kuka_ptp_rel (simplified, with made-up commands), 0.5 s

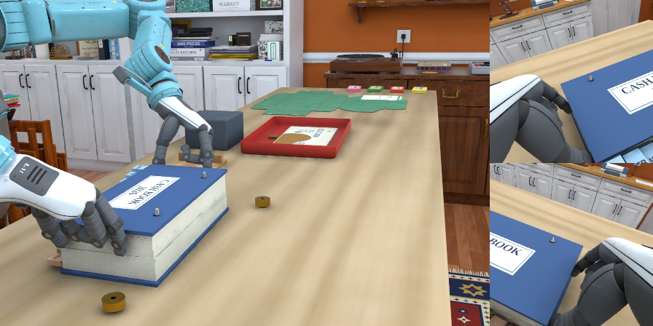R joints 97 59 -103 126 44 -46 96, 490 -143 52, -1 47 -88, 100 -2 -3, 43, tips 13 8 124, 14 87 125, 6 44 73. L joints 106 55 -114 124 44 -42 101, 495 131 56, -3 -47 -88, -100 1 3, 42, tips 13 -8 124, 14 -87 125, 6 -44 73. Torso joints 253. Base. Camera 835 -640 309, -27 92 -27, 96 28 -2

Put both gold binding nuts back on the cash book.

R: PTP_REL {A1 6.29, A2 2.70, A3 -1.22, A4 1.47, A5 7.18, A6 -0.24, A7 -3.86}
R: GRIP(46.0)
R: SET_index({index_x 0.8, index_y -0.3, index_z 0.1})
L: PTP_REL {A1 5.00, A2 2.68, A3 0.18, A4 1.23, A5 7.62, A6 -0.54, A7 -5.37}
L: GRIP(45.3)
L: SET_index({index_x 0.4, index_y 1.0, index_z 0.0})
SET_torso({t1 -1.2})
